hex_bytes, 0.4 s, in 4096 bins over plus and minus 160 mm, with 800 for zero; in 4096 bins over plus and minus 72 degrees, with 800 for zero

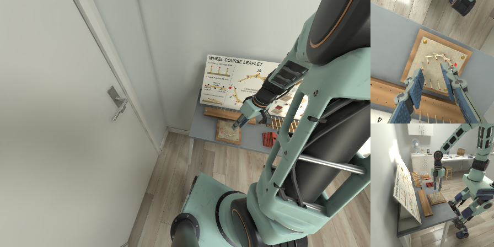R 278 546 343, -9 100 2, -90 -8 -43, 34. Camera 649, 0 84 54, 100 0 0

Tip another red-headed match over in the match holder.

5934BE82969A6064CFE93
